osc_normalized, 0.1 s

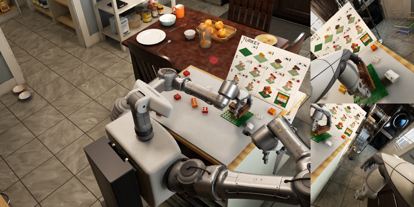R 503 -260 156, 0 0 -100, 100 0 0, 74, tips 11 6 134, 25 96 135, 7 96 135, -11 43 71. L 685 62 79, 1 1 -100, -100 -9 -1, 89, tips 10 2 134, 26 -104 135, 7 -104 135, -11 -46 60. Base. Camera -313 -732 1291, 38 64 -67, 80 -59 -11

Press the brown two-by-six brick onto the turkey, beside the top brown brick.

[0.000, 0.000, 0.000, 0.000, 0.000, 0.000, -0.44, 0.000, 0.000, 0.000, 0.000, 0.000, 0.000, 0.000, 0.000, 0.000, 0.000, 0.000, 0.000, -0.001, 0.001, -0.007, 0.000, 0.000, 0.000, -0.44, 0.000, 0.000, 0.000, 0.000, 0.000, 0.000, 0.000, 0.000, 0.000, 0.000, 0.000, 0.000, 0.000, 0.000, 0.000]
